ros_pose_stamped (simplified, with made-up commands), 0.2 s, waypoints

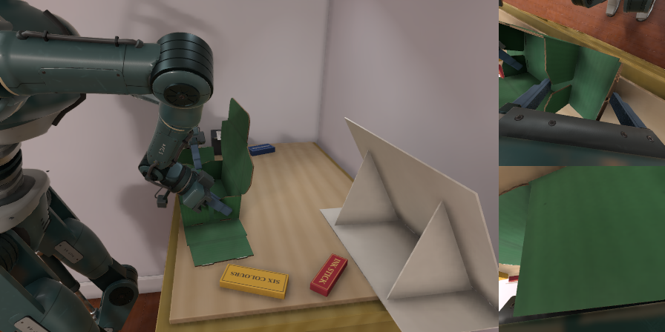R 448 -75 828, 74 2 -68, 4 100 7, 2. L 405 176 840, 8 -52 -85, -1 85 -52, 110. Base. Camera 321 -760 1237, 24 89 -39, 96 -27 0
right_pose: {position: {x: 0.4483, y: -0.0748, z: 0.8284}, orientation: {x: 0.034, y: 0.915, z: 0.023, w: 0.401}}
right_gripper: {position: 0.0018}
left_pose: {position: {x: 0.4047, y: 0.1761, z: 0.8401}, orientation: {x: -0.018, y: 0.961, z: -0.272, w: 0.039}}
left_gripper: {position: 0.1097}
base: {forward: 0.0000, left: 0.0000, turn_left: 0.000}

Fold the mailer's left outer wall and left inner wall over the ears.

right_pose: {position: {x: 0.4489, y: -0.0750, z: 0.8182}, orientation: {x: 0.040, y: 0.909, z: 0.028, w: 0.413}}
right_gripper: {position: 0.0000}
left_pose: {position: {x: 0.4061, y: 0.1749, z: 0.8389}, orientation: {x: -0.017, y: 0.963, z: -0.267, w: 0.032}}
base: {forward: 0.0000, left: -0.0001, turn_left: 0.000}
